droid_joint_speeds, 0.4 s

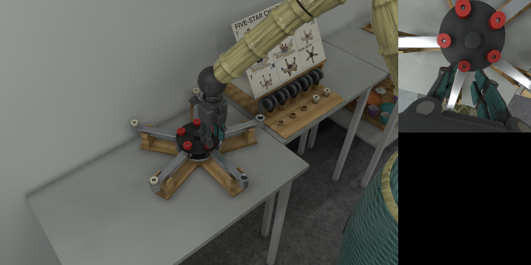R joints 150 4 19 111 -19 -42 46, 678 -79 145, 1 1 -100, -30 -95 -1, 40. Torso joints 531. Camera 192 629 1033, 43 -56 -71, -82 -57 -4

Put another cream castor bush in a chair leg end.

[0.19, 0.32, -0.32, 0.30, -0.20, 0.09, -0.21, 0.64, 0.000]
